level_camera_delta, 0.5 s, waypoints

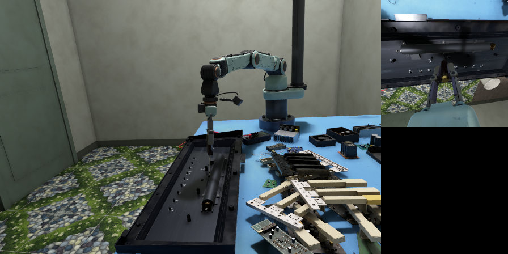R 36 261 754, -8 99 -11, 5 -11 -99, 14. Camera 391, -3 28 96, 100 10 0

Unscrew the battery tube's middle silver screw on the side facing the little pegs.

R497500501487654483486
